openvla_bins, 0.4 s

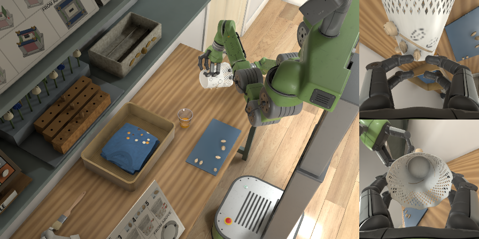R 227 -226 2028, -89 23 -40, -41 -3 91, 112, tips 19 -64 147, 18 64 147, -18 64 147, -18 -62 147. L 125 -228 1939, -33 69 64, 43 72 -55, 21, tips 18 19 131, 18 -18 131, -18 -18 131, -18 18 131. Base. Camera 1606, 3 -62 -78

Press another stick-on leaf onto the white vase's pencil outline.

128 128 128 128 128 128 196 128 128 128 128 128 128 128 128 128 128 128 128 129 128 127 128 128 128 42 128 128 128 128 128 128 128 128 128 128 128 128 128 128 128
